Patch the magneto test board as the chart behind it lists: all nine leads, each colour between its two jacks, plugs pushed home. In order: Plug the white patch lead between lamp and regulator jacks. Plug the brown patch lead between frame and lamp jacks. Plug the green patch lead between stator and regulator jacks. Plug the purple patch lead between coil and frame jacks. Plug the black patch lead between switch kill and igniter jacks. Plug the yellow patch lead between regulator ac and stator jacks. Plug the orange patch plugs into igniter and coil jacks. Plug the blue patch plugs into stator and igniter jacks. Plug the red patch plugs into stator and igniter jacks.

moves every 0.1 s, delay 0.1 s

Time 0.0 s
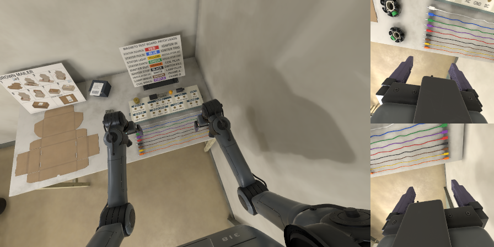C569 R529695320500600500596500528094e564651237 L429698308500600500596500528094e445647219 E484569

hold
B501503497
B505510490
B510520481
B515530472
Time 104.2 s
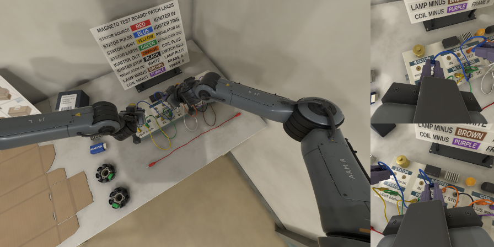C567 R475656352442571539553497584011e580589290 L446656335493571570600504507011e387567267 E497566

R496523500501501502500 L498523502
R499514501 L501513501501500500500
hold
R501501500
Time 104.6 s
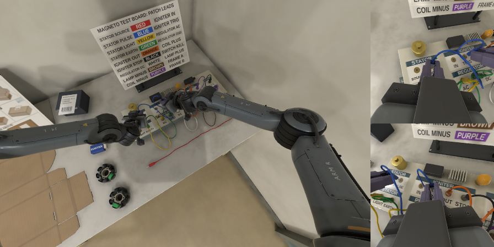C567 R473666353439567542556500583011e578596288 L445666336492567574599500510011e386575266 E497566

hold
hold
hold
R500501500 L500502501
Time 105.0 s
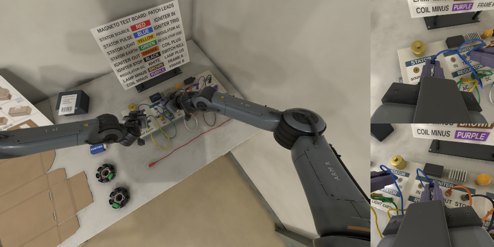C567 R473666353439567542556500583011e578596288 L445666336492567574599500510011e386575266 E497566

R500502500 L500504501
R500505499 L500506499
R500507499 L499506499
L499504499
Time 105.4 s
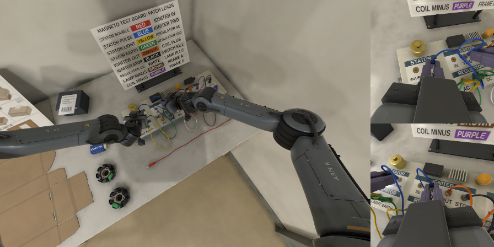C566 R473667353439567542556500583011e578597288 L445667336492567574599500510011e386576266 E497566

hold
L500502500
hold
hold
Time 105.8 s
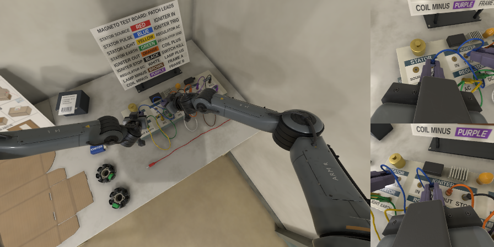C566 R473668352439567542556500583011e578597287 L445668336492566574599500510011e386576266 E497566

R502507498499500499500 L500506497498501500500
R505517494498500497500 L500513494497501500500
R508521492497499496500 L500516492496501501500
R510520490497499495500 L500515490496501501500
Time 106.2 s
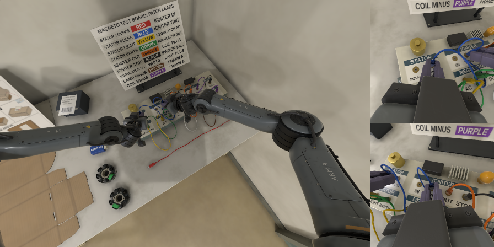C566 R473670352439567542556500583011e578598287 L445670336493567574600500509011e386577266 E497566

R510519490 L500514489
R509517490 L500510488
R506511494498501498500 L500507492498500500500e500499501
R500502499499501500500 L500501499500499500500e501498502
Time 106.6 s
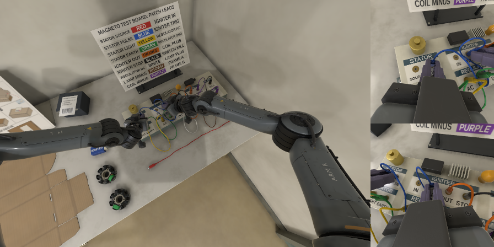C566 R474671351439568541555499583011e578599286 L446671335493567574600501509011e387578265 E497566

R498498501500501501500 L501499502501499500500e501499502
R497498502 Le500500501
hold
hold
